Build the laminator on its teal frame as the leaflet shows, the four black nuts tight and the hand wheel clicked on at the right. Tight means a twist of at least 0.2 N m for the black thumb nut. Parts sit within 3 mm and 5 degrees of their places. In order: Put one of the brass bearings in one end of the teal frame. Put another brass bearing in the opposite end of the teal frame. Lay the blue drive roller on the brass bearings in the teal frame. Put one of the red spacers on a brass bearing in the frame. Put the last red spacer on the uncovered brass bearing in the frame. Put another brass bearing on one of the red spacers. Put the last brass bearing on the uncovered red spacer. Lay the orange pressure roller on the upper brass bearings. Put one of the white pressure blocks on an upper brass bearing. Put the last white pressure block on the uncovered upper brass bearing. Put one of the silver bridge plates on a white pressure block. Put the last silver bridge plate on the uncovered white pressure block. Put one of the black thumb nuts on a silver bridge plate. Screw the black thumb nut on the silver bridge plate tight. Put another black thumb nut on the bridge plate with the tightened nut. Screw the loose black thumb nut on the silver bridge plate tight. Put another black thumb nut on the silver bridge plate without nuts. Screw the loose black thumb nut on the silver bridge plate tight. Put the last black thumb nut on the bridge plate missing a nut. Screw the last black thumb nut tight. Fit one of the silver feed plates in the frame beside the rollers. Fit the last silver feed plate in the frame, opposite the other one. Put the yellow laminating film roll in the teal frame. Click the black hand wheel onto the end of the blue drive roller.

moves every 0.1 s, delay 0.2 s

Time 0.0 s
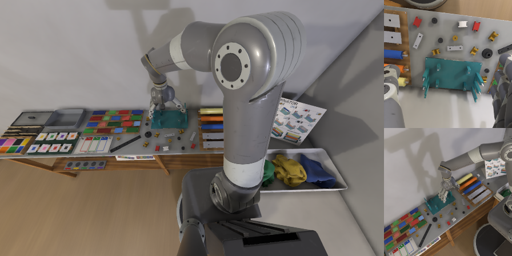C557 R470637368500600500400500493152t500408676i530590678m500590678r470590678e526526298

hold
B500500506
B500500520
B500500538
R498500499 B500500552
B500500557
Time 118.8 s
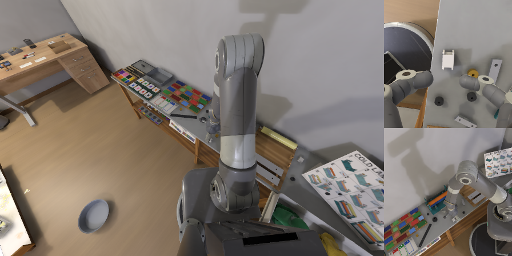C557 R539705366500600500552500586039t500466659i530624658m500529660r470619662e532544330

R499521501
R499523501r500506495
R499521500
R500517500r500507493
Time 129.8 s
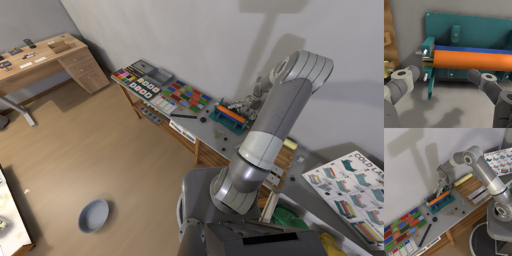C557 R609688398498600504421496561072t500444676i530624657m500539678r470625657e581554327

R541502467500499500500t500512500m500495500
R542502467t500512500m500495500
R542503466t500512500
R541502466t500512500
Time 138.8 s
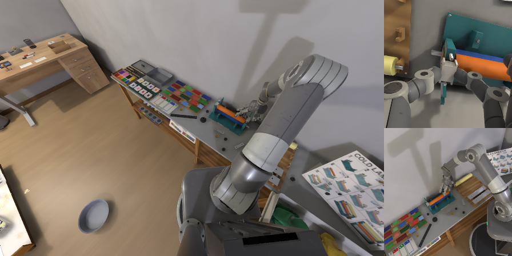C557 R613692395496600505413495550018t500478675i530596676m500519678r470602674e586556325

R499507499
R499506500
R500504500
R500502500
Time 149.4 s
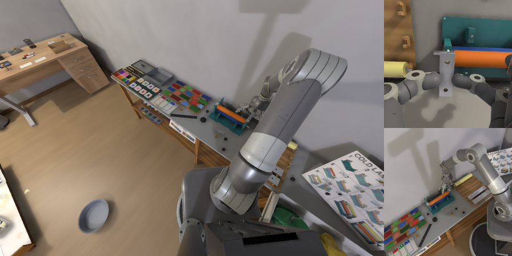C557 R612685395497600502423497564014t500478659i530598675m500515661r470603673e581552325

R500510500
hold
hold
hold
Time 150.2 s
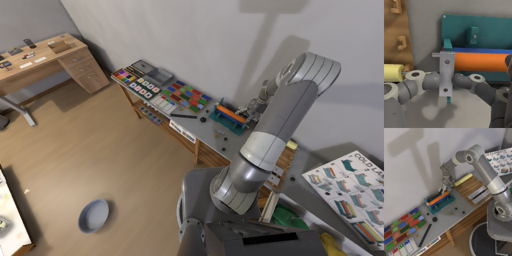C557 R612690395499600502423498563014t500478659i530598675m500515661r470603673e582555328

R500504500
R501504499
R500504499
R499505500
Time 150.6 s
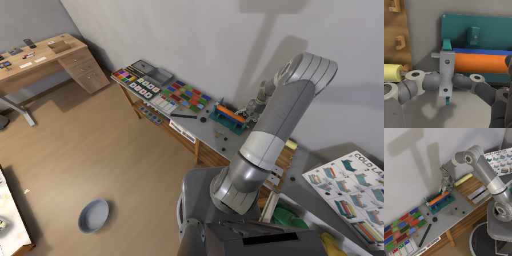C557 R612692395499600502423498563014t500478659i530598675m500515661r470603673e581555328

R500506500
R500505500
R500505500
R500505500
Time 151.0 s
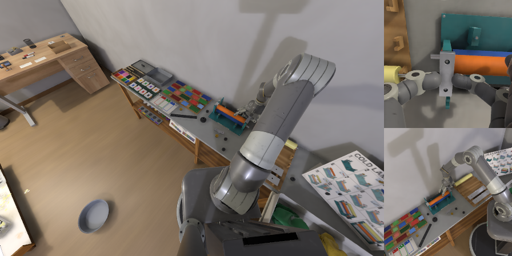C557 R612694395499600502422498563014t500478659i530598675m500515661r470603673e582557329

R500505500
R500503500
R500501500
hold
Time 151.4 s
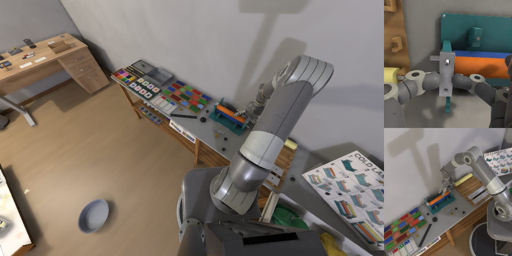C557 R612696395499600502422498563014t500478659i530598675m500515661r470603673e582558330

hold
R500501500t500505498m500494497r500503498
Rt500501500m500499500r500501500
Rt500499500m500501500
Rt500497500m500503500
Rt500495500m500504500r500499500
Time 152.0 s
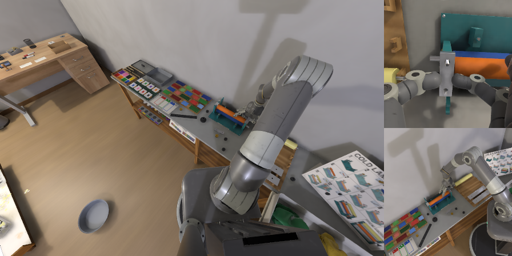C557 R612697396499600502422498563014t500478659i530598675m500516661r470603673e583558330

Rt500492500i500512493m500511500r500510494
Rt500495499i500519488m500509499r500515490
Ri500519487r500515490
Ri500513490r500511491
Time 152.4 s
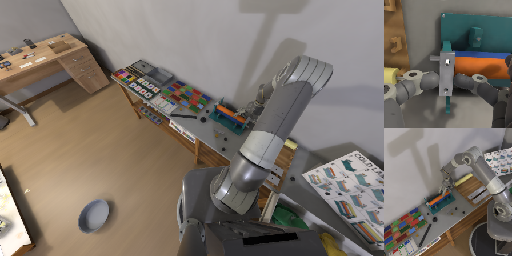C557 R612697396499600502422498563027t500473659i530604672m500523661r470608670e583558330

R500499500t500498500i500509493m500502500r500507494
R500494500t500491502i500506495m500510503
R499487499t500488509m500518516
R496479498t500478518m500522517r500504496
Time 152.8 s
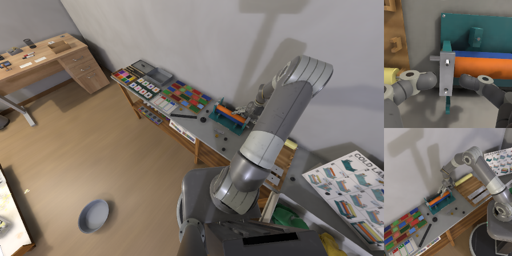C557 R612696395499600502423498563034t500470658i530623659m500528660r470620661e582557330

R489477497499499500500t500477515i500503497m500516510
R474485495499498500500m500513504r500504496
R459497492499497500500r500503497
R451505491499496499500m500505501
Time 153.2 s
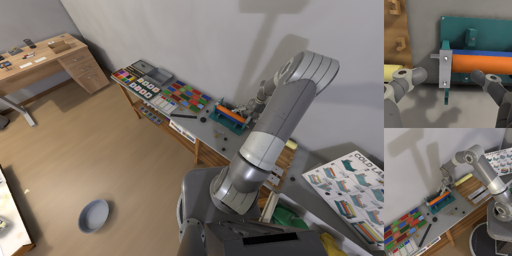C557 R608688395499600502422498562081t500447675i530622660m500551677r470621660e578551326

R450509490499496499500t500499499
R451512489499496500500r500503497
R451512489500495500500
R452513489500495500500r500503497
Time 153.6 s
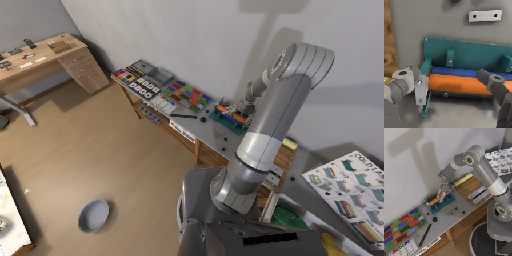C557 R587690391500600501418500558093t500441676i530622659m500557678r470620661e568547327

R454513490499496500500r500503497
R462516492499497500500r500503497
R472518495500498501500r500503497
R485518497500499501500r500503497
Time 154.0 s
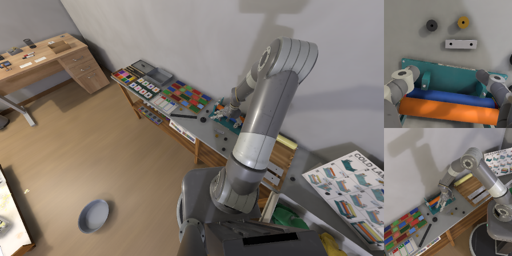C557 R566696386501600500415501552094t500440676i530622659m500557678r470618663e559547330

R495516498r500504496
R500509500
Rr500506495
hold
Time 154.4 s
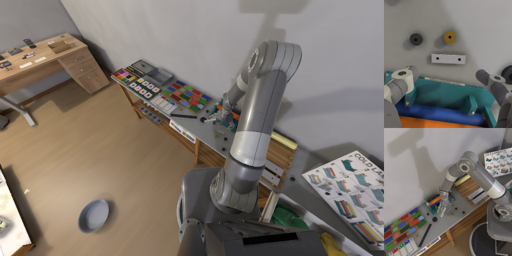C557 R560704385500600500414500551094t500440676i530622659m500558678r470615665e558550334

hold
R500508500r500505496
R500517501r500505496
R499522501500499500500r500505496
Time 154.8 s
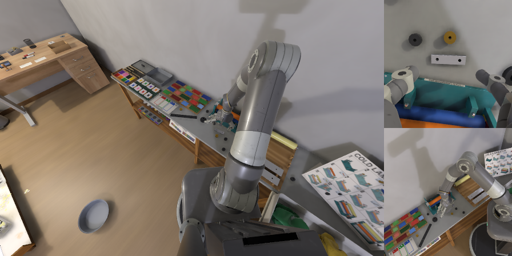C557 R560704385500600500414500551094t500440676i530622659m500558678r470618663e558551335

R499524500r500504496
R500521500
R500516500
R500511500
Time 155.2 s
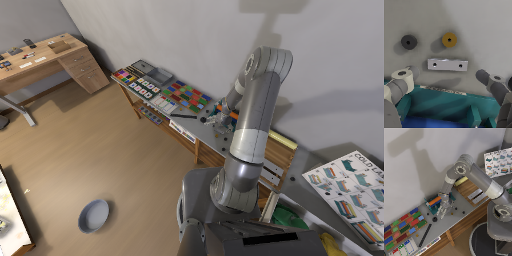C557 R560714385500600500414500550094t500440676i530622659m500558678r470623658e559558341

R500507500
R500503500
hold
hold
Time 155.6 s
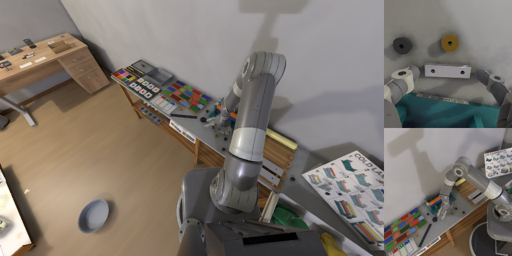C557 R560719386500600500414500551094t500440676i530622659m500558678r470624657e559560343

hold
Rt500504500i500503498m500496500
Rt500511499m500488499
Rt500511499m500488498
Rt500509497m500494499
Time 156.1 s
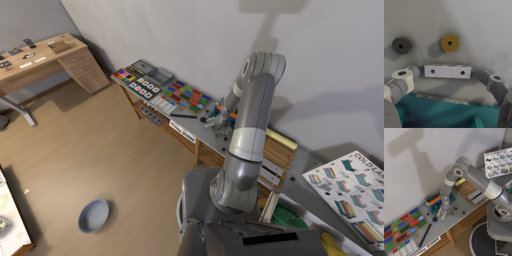C557 R560718386500600500414500550090t500442676i530623658m500555678r470624657e559560343

Rt500504499m500496497
Rt500503499m500498500
Rt500504501i500498502m500494500r500498502
Rt500505500i500494505m500492500r500494505
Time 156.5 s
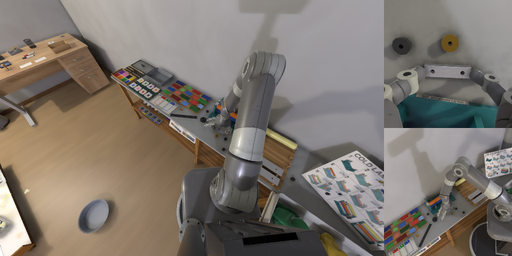C557 R560718386500600500414500550069t500452674i530624657m500545676r470624657e559560343

R500501500500501500500i500493506r500493506
R498501501500503500500t500504500i500492506r500492506
R495501502500506500500t500504500i500492506m500494499r500492506
R492502503500509500500t500505500i500492506m500494499r500492506
R489502504500510500500t500506499i500492505m500494499r500492505
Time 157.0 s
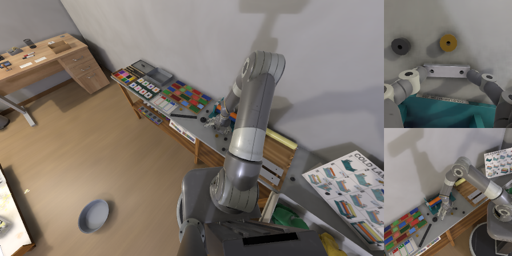C557 R559718386500600500416500555063t500454675i530615665m500540676r470615665e558560343

R489502504500511500500t500506499i500492505m500494499r500492505
R490502504500510500500i500492505r500492505
R492502504500508500500t500504499i500492505m500497499r500492505
R494502503500506501500i500492504r500492504
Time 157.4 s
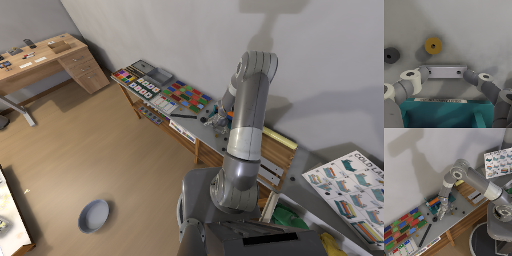C557 R555718388501600500426501567055t500457674i530605671m500535675r470605671e552560344

hold
Ri500496502r500496502
R499502500501501500500i500497501m500497499r500497501
hold
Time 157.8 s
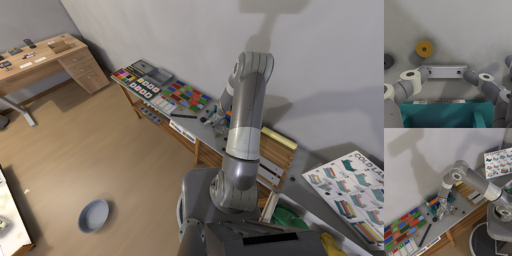C557 R554718389500600499429501571055t500457674i530597675m500535674r470597675e551561345

hold
R499501500t500503499m500497499
Rt500501500m500499500
Rt500499501i500501500m500500501r500501500
Rt500497503m500502504
Rt500496502m500504503
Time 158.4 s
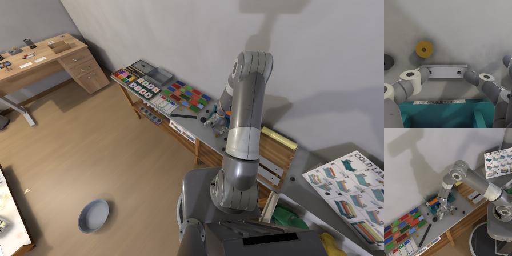C557 R554718388501600500430500571055t500457673i530595676m500536675r470595676e551560344

Rt500495502m500505503
Rt500485501i500514492m500515501r500514492
Rt500482501i500517490m500515500r500519489
Rt500480501i500516490m500512500r500522486
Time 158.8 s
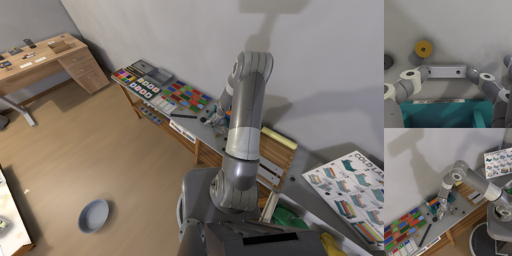C557 R554718389501600500430500571066t500454675i530599674m500543679r470599674e551560344

R500502499500500501500t500483500i500514490m500506500r500515490
Ri500511492m500503500r500509492
Rt500492499i500509493r500505496
Ri500505496r500505496
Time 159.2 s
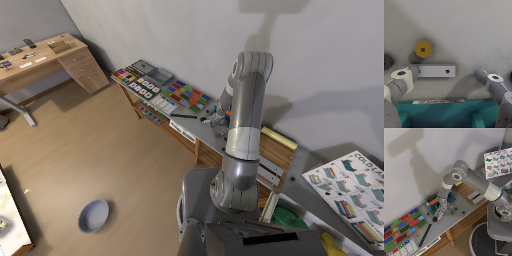C557 R553718389500600500430501571096t500436676i530619661m500555678r470621660e551560344

Rt500498500m500501500r500505496
Rt500501500i500502499
Rt500502501
R501499500t500504501
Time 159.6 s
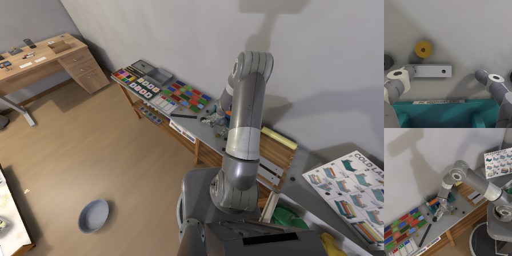C557 R553718389500600500430501571099t500433675i530625657m500556678r470624657e551560344

R500494500t500505501
R500489500t500506500r500502498
R500483500t500505500i500502498
R500483500
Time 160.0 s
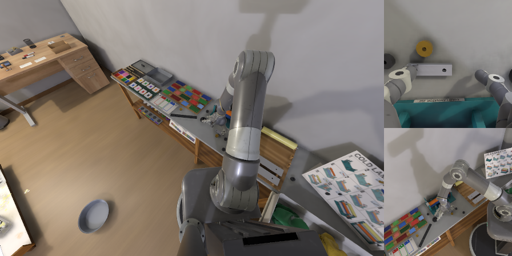C557 R554715388500600500430500571095t500438676i530623658m500556678r470623658e551558343

R500490500t500502500
hold
hold
hold
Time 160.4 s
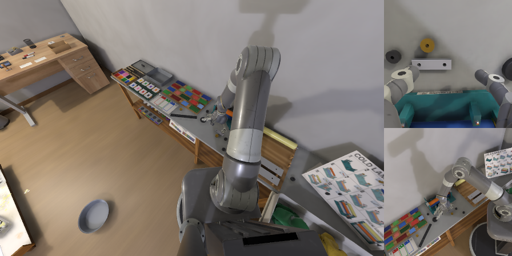C557 R553711388500600500430500571092t500440676i530623659m500556678r470623659e551555340

hold
R501499500500492500500t500502500i500502498m500498500r500502498
R501498500500483500500t500510500m500490498
R501496499500475500500t500511499m500488496
R500495499500469500500t500510496m500488491
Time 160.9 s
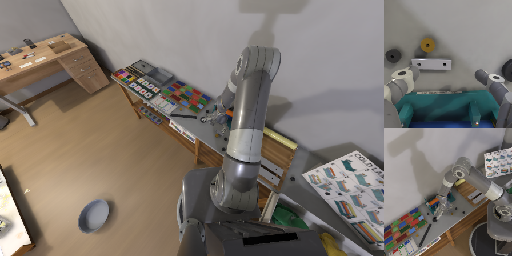C557 R554710388500600500424500565090t500442676i530622659m500555678r470622659e553555340

R500494500500464500500t500511490m500486484
R501493500500460500500t500512485m500488487
R501493499500458500500t500512486m500489492e514497494
R501494499500458500500t500509491m500497498e513498494
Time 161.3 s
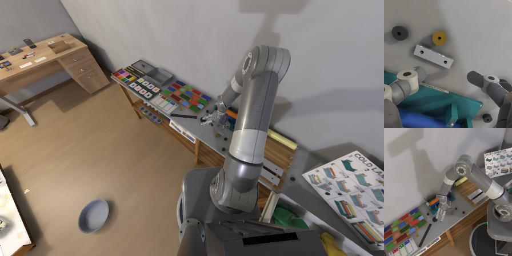C557 R554708388500600500402500519056t500456670i530622659m500536665r470622659e559554337

R500494499500459500500m500495499
R501494500500460500500t500503499
R501497500500465500500t500503501
R501501499500472500500t500495504i500502498m500497499r500502498
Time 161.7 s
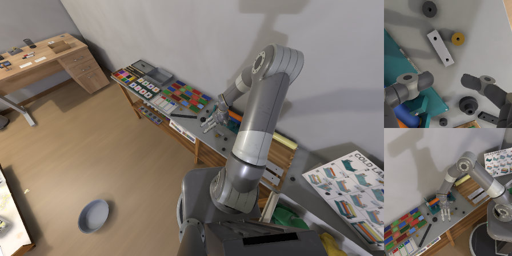C557 R554705388500600500410500456037t500468657i530622659m500529660r470622659e565553334

R500507500500483500500t500503501i500504497m500499500r500504497
R500512500500493500500
R500509500500498500500i500502498m500501500r500502498
Rt500502499i500501499
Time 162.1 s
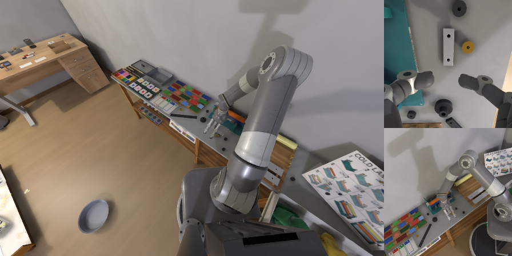C557 R554707388500600500432500427034t500468659i530623658m500526660r470623658e569555336

R500500499500500500500
hold
R500502500
R500508500
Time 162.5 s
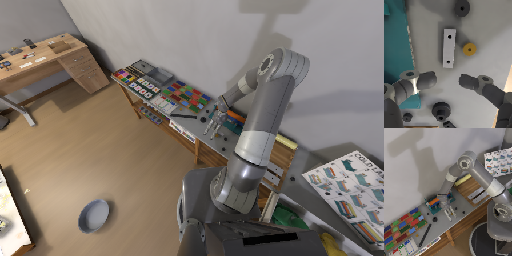C557 R555708388500600500433500426032t500471658i530625657m500527660r470625657e569556336

R500516500
R500522500
R500524500
R500521500
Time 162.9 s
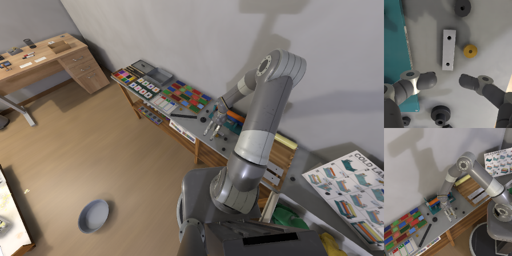C557 R555713388500600500433500426032t500471658i530625657m500527660r470625657e568560339

R500516500
R499511500
R500507500
R501504499
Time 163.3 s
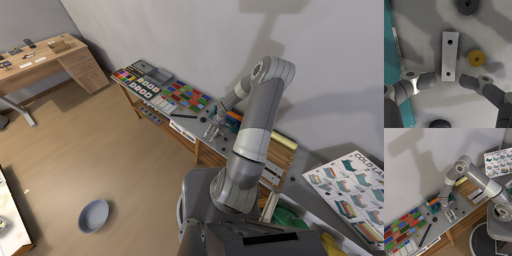C557 R554722387500600500433500426032t500471658i530625657m500527660r470625657e568566344

hold
R500500500
hold
Rt500504500m500496500
